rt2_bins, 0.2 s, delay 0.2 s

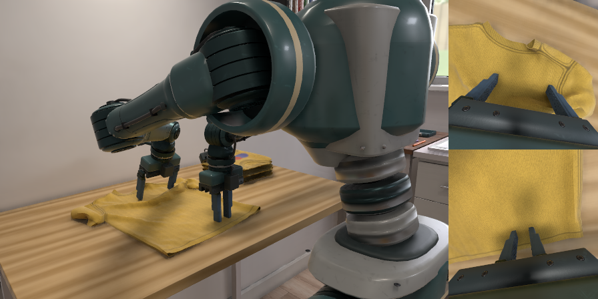R 330 29 818, -1 1 -100, 8 -100 -1, 24. L 602 64 821, 34 3 -94, 7 -100 -1, 100. Base. Camera -305 561 1186, 74 -63 -23, -65 -76 -2

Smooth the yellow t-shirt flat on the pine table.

0 128 128 126 128 128 128 199 128 128 128 128 128 128 23 128 128 128
